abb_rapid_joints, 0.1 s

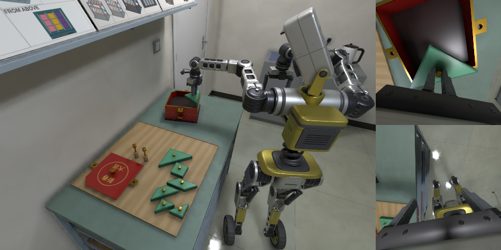R joints 110 5 -77 106 -67 98 -75, 275 52 1153, 0 0 -100, 0 -100 0, 110. L joints 95 -3 94 80 84 88 -20, 434 498 1015, -1 0 -100, 83 -56 -1, 15. Torso joints 456. Base. Camera -727 479 1664, 78 4 -62, 6 -100 2
T_ROB_R: MoveAbsJ [109.8,4.8,-77.2,105.7,-66.9,97.8,-75.2], vmax, fine, tool0;
T_ROB_R: g_MoveTo 110.0;
T_ROB_L: MoveAbsJ [95.1,-3.5,93.9,79.9,83.9,87.5,-20.2], vmax, fine, tool0;
T_ROB_L: g_MoveTo 15.0;
Set_torso [456.0];
Set_base [0.0,0.0,0.0];

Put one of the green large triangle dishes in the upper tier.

T_ROB_L: MoveAbsJ [95.2,-3.1,94.0,79.0,84.2,87.3,-20.6], vmax, fine, tool0;
T_ROB_L: g_MoveTo 0.0;
